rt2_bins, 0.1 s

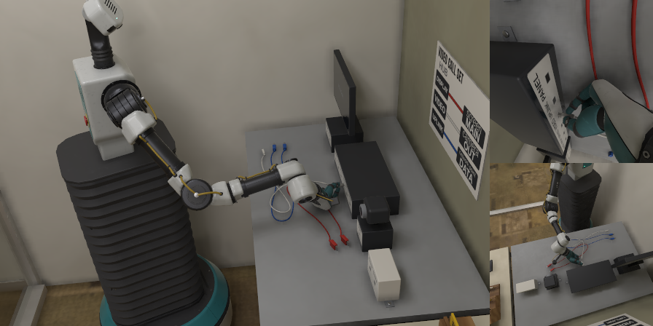R 610 -422 42, 86 50 -5, -5 -1 -100, 0, tips 15 38 124, 17 56 125, 6 45 65, -10 42 57, -22 41 52. Base. Camera -130 -1701 1192, 26 78 -57, 92 -38 -10

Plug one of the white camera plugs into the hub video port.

0 129 128 129 128 128 128 255 128 128 128 128 128 128 128 128 127 128 128 128 128 129 127 128 128 128
